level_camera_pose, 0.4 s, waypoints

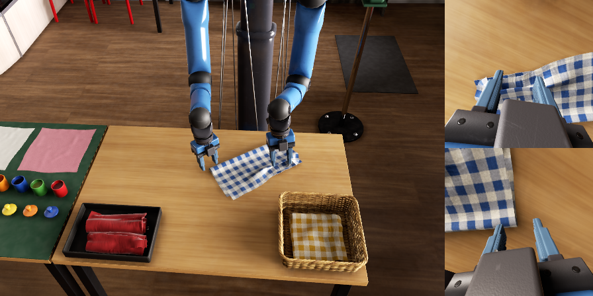R -89 1095 985, 7 100 -3, -84 4 -54, 46. L 184 1077 974, 9 98 -17, -99 7 -14, 50. Base. Camera 1156, -2 72 70, 100 3 0
R478774496507600497416504446046 L546769494509598483401507486050 B500500500

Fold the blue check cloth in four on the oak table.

R480775497508600497413505451043 L538769488505598483405510529050
